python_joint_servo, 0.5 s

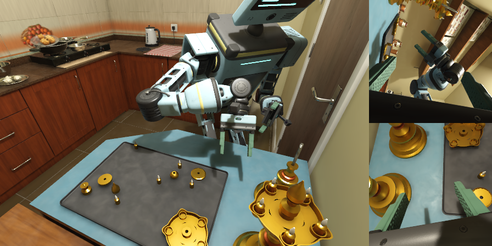R joints 93 58 -65 134 -139 107 93, 492 -308 149, 55 -33 -77, -52 -85 -1, 78. L joints 9 10 -31 130 -103 25 -154, 348 -37 122, 53 -82 21, 2 26 97, 110. Torso joints 379. Base. Camera 858 -633 578, -77 31 -56, 38 93 -1
right.servo_j([1.624, 1.007, -1.134, 2.331, -2.425, 1.860, 1.631])
right.gripper.move(0.078)
left.servo_j([0.164, 0.176, -0.549, 2.271, -1.792, 0.428, -2.683])
left.gripper.move(0.110)
torso.move(0.379)
base.move(0.000, 0.000, 0.000)

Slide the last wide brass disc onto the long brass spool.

right.servo_j([1.436, 1.193, -1.149, 2.390, -2.517, 1.866, 1.890])
